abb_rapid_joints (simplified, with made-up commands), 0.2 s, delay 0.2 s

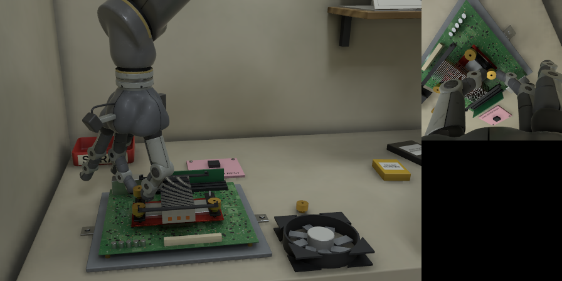R joints -33 49 -25 83 8 60 -8, 675 190 68, 3 0 -100, 99 -11 3, 16, tips 0 -22 175, 30 107 171, 0 18 178, -30 94 176. Torso joints 764. Base. Camera 202 707 398, 50 -80 -34, -85 -53 0
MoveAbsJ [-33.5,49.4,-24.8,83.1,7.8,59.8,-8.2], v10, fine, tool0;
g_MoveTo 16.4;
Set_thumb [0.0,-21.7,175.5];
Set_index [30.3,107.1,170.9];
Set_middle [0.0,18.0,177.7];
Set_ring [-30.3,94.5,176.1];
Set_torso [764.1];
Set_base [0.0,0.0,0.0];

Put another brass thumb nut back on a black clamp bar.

MoveAbsJ [-35.9,50.7,-28.6,82.9,11.0,60.7,5.4], v80, fine, tool0;
g_MoveTo 1.9;
Set_thumb [0.0,-15.2,173.4];
Set_index [30.3,108.5,169.8];
Set_middle [0.0,7.7,174.0];
Set_ring [-30.3,94.1,176.3];
Set_base [-0.1,0.0,0.0];
